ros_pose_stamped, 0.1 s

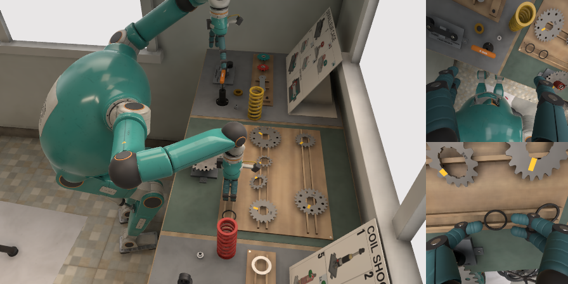R 377 -483 23, -1 -2 -100, -33 -94 2, 43, tips 0 -31 131, 12 29 130, -12 29 130. L 438 -53 251, 0 0 -100, 0 -100 0, 126, tips 0 75 145, 12 -74 147, -12 -74 147. Base. Camera 162 -1197 958, 16 70 -70, 98 -22 0
right_pose: {position: {x: 0.3772, y: -0.4835, z: 0.0225}, orientation: {x: 0.986, y: -0.169, z: -0.005, w: 0.011}}
right_gripper: {position: 0.0433}
right_thumb: {thumb_x: 0.0000, thumb_y: -0.0313, thumb_z: 0.1306}
right_index: {index_x: 0.0115, index_y: 0.0290, index_z: 0.1304}
right_middle: {middle_x: -0.0115, middle_y: 0.0294, middle_z: 0.1303}
left_pose: {position: {x: 0.4376, y: -0.0532, z: 0.2506}, orientation: {x: 1.000, y: 0.001, z: 0.001, w: 0.001}}
left_gripper: {position: 0.1261}
left_thumb: {thumb_x: 0.0000, thumb_y: 0.0751, thumb_z: 0.1454}
left_index: {index_x: 0.0115, index_y: -0.0741, index_z: 0.1465}
left_middle: {middle_x: -0.0115, middle_y: -0.0741, middle_z: 0.1465}
base: {forward: 0.0000, left: 0.0000, turn_left: 0.000}

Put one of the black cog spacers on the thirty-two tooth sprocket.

right_pose: {position: {x: 0.3772, y: -0.4834, z: 0.0227}, orientation: {x: 0.985, y: -0.169, z: -0.005, w: 0.011}}
right_gripper: {position: 0.0451}
right_thumb: {thumb_x: 0.0000, thumb_y: -0.0314, thumb_z: 0.1288}
right_index: {index_x: 0.0115, index_y: 0.0307, index_z: 0.1304}
right_middle: {middle_x: -0.0115, middle_y: 0.0301, middle_z: 0.1303}
